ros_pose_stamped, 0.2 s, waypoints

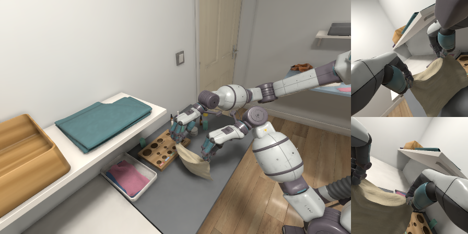R 829 33 203, 29 37 -88, 63 62 47, 0, tips 21 54 151, 29 68 154, 6 67 153. L 678 111 202, 37 28 -89, -65 -60 -46, 0, tips 21 -54 150, 30 -67 153, 5 -68 153. Base. Camera 631 606 755, 28 -78 -57, -96 -27 -9
right_pose: {position: {x: 0.8294, y: 0.0334, z: 0.2028}, orientation: {x: 0.367, y: 0.898, z: 0.235, w: 0.067}}
right_gripper: {position: 0.0000}
right_thumb: {thumb_x: 0.0213, thumb_y: 0.0545, thumb_z: 0.1506}
right_index: {index_x: 0.0294, index_y: 0.0675, index_z: 0.1535}
right_middle: {middle_x: 0.0060, middle_y: 0.0675, middle_z: 0.1528}
left_pose: {position: {x: 0.6784, y: 0.1114, z: 0.2017}, orientation: {x: -0.887, y: 0.395, z: -0.115, w: 0.209}}
left_gripper: {position: 0.0000}
left_thumb: {thumb_x: 0.0213, thumb_y: -0.0544, thumb_z: 0.1502}
left_index: {index_x: 0.0297, index_y: -0.0672, index_z: 0.1533}
left_middle: {middle_x: 0.0055, middle_y: -0.0678, middle_z: 0.1527}
base: {forward: 0.0000, left: 0.0000, turn_left: 0.000}

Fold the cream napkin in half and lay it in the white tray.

right_pose: {position: {x: 0.8404, y: 0.0554, z: 0.2165}, orientation: {x: 0.361, y: 0.888, z: 0.270, w: 0.084}}
right_thumb: {thumb_x: 0.0228, thumb_y: 0.0626, thumb_z: 0.1476}
right_index: {index_x: 0.0291, index_y: 0.0598, index_z: 0.1505}
right_middle: {middle_x: 0.0058, middle_y: 0.0658, middle_z: 0.1520}
left_pose: {position: {x: 0.6865, y: 0.1279, z: 0.2164}, orientation: {x: -0.880, y: 0.388, z: -0.126, w: 0.241}}
left_gripper: {position: 0.0005}
left_thumb: {thumb_x: 0.0234, thumb_y: -0.0624, thumb_z: 0.1472}
left_index: {index_x: 0.0299, index_y: -0.0607, index_z: 0.1512}
left_middle: {middle_x: 0.0056, middle_y: -0.0665, middle_z: 0.1520}
base: {forward: 0.0001, left: 0.0000, turn_left: 0.000}
